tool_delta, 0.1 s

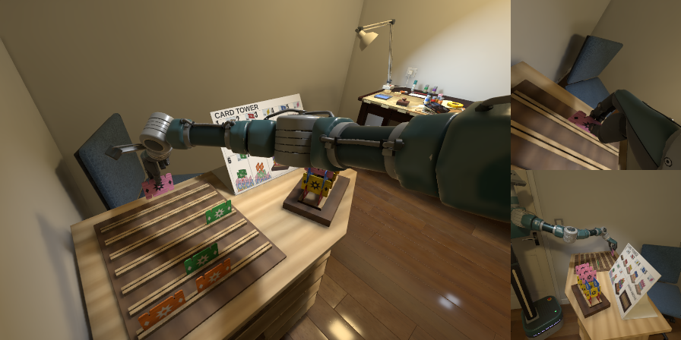R -290 427 562, 1 100 1, -62 0 79, 0, tips 15 40 124, 24 52 126, 6 52 125, -10 41 58, -21 40 53. Base. Camera 544, 1 56 83, 100 -2 0

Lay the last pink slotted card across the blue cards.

R472488470500500507500t501512496i499493498m500494497r500501499l500501499 B500500500
